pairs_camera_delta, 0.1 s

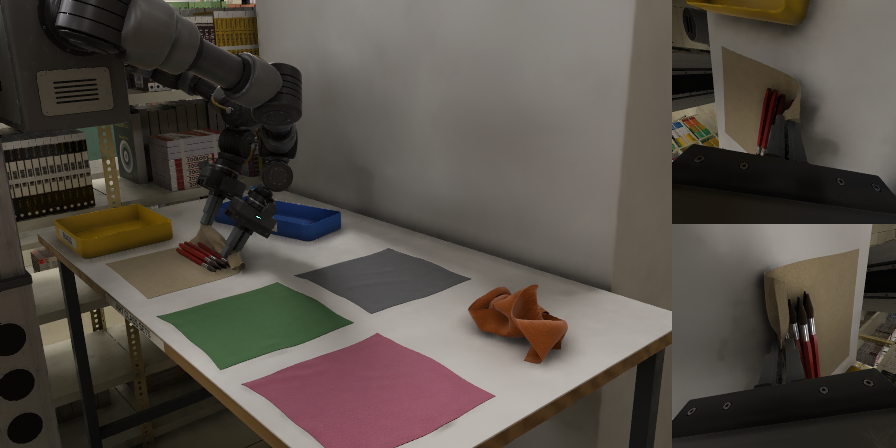R -245 67 1515, -52 85 -2, -66 -41 -63, 7. L -314 -8 1612, -34 93 -15, 69 35 63, 2. Base. Camera 514, -4 -96 -29

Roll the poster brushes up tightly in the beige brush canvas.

R: position x=+0 y=+0 z=+0 rotation rx=+0.3 ry=+0.0 rz=-0.2 grip=-1 | L: position x=+0 y=+0 z=+0 grip=+1
